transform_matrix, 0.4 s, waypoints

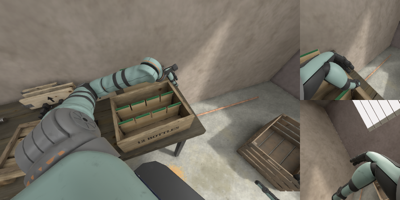R 343 -190 949, 71 70 -12, 70 -66 27, 81, tips 13 -10 103, 18 89 104, 3 90 105. L 500 248 983, 34 -52 -78, -78 -62 8, 29, tips 12 -19 105, 18 -60 105, 3 -60 105. Base. Head 40 46. Camera 114 53 1369, 44 45 -78, 64 -76 -8
right matrix: -0.109 0.699 0.707 0.343 0.276 -0.662 0.697 -0.190 0.955 0.270 -0.121 0.949; gripper: 0.081; thumb: 0.013 -0.010 0.103; index: 0.018 0.089 0.104; middle: 0.003 0.090 0.105
left matrix: 0.530 -0.777 0.339 0.500 -0.579 -0.624 -0.524 0.248 0.619 0.082 -0.781 0.983; gripper: 0.029; thumb: 0.012 -0.019 0.105; index: 0.018 -0.060 0.105; middle: 0.003 -0.060 0.105
base: 0.000 0.000 0.000
head: 0.700 0.799

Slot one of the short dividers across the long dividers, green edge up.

right matrix: -0.109 0.698 0.708 0.344 0.275 -0.663 0.696 -0.190 0.955 0.271 -0.120 0.949
left matrix: 0.614 -0.677 0.405 0.480 -0.505 -0.732 -0.457 0.404 0.606 0.076 -0.792 0.974; thumb: 0.012 -0.018 0.105
